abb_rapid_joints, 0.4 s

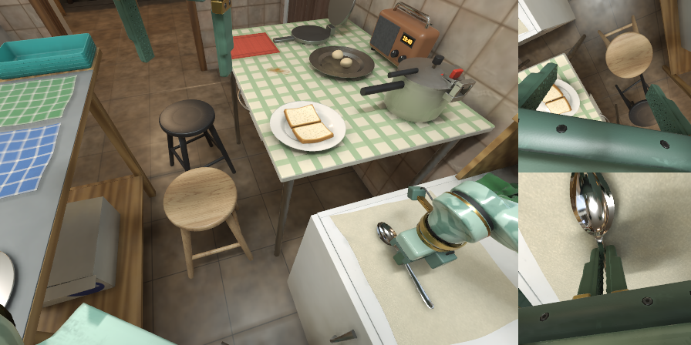R joints 86 49 -100 110 -135 87 5, 456 -220 20, -1 0 -100, 58 -82 -1, 6. L joints 139 47 -97 106 164 -127 105, 458 220 392, 0 0 -100, 0 100 0, 110. Torso joints 219. Base. Head 19 52. Camera 191 24 545, 59 20 -79, 32 -95 0
T_ROB_R: MoveAbsJ [85.8,48.8,-99.7,110.4,-134.6,86.7,4.9], vmax, fine, tool0;
T_ROB_R: g_MoveTo 5.8;
T_ROB_L: MoveAbsJ [139.4,46.9,-97.4,105.9,163.6,-126.6,105.2], vmax, fine, tool0;
T_ROB_L: g_MoveTo 110.0;
Set_torso [218.6];
Set_base [0.0,0.0,0.0];
Set_head [18.6,51.8];

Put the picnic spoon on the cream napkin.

T_ROB_R: MoveAbsJ [85.8,48.8,-99.7,110.2,-134.6,86.6,4.8], vmax, fine, tool0;
T_ROB_R: g_MoveTo 29.8;
Set_base [0.0,-0.1,0.0];
